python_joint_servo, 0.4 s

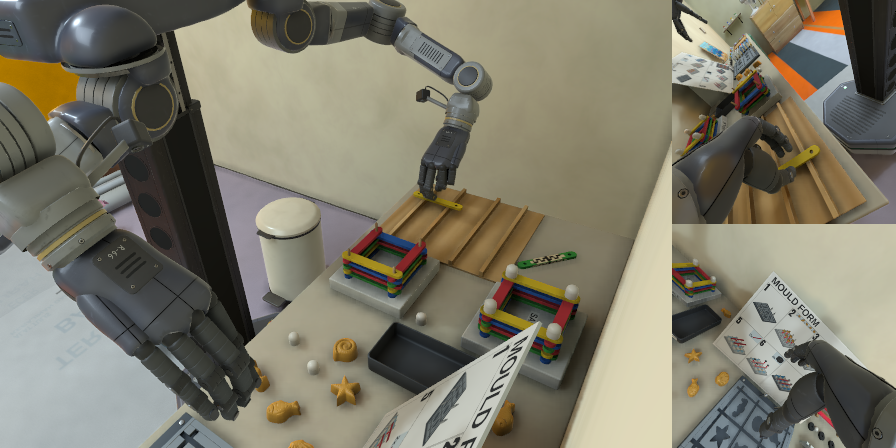R joints 98 74 -53 103 82 -92 -3, 371 -472 1054, 0 0 -100, 100 0 0, 96, tips 15 -12 123, 21 106 124, 4 106 125, -13 107 122, -28 104 102. L joints 65 78 -106 88 117 -70 -90, 400 233 826, 0 -1 -100, 22 97 -1, 20, tips 15 -29 124, 24 -65 126, 6 -64 126, -9 -40 66, -22 -39 59. Torso joints 546. Base. Camera 629 -660 1397, -38 72 -58, 90 43 -7
right.servo_j([1.717, 1.288, -0.929, 1.801, 1.434, -1.599, -0.057])
right.gripper.move(0.096)
right.move_thumb(0.015, -0.012, 0.123)
right.move_index(0.021, 0.106, 0.124)
right.move_middle(0.004, 0.106, 0.125)
right.move_ring(-0.013, 0.107, 0.122)
right.move_little(-0.028, 0.104, 0.102)
left.servo_j([1.136, 1.363, -1.842, 1.531, 2.047, -1.216, -1.562])
left.gripper.move(0.020)
left.move_thumb(0.015, -0.029, 0.124)
left.move_index(0.024, -0.065, 0.126)
left.move_middle(0.006, -0.064, 0.126)
left.move_ring(-0.009, -0.040, 0.066)
left.move_little(-0.022, -0.039, 0.059)
torso.move(0.546)
base.move(0.000, 0.000, 0.000)

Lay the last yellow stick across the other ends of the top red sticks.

right.servo_j([1.718, 1.287, -0.930, 1.803, 1.433, -1.598, -0.058])
left.servo_j([1.130, 1.325, -1.864, 1.498, 2.018, -1.201, -1.589])
left.gripper.move(0.021)
left.move_ring(-0.009, -0.041, 0.066)
left.move_little(-0.021, -0.039, 0.059)
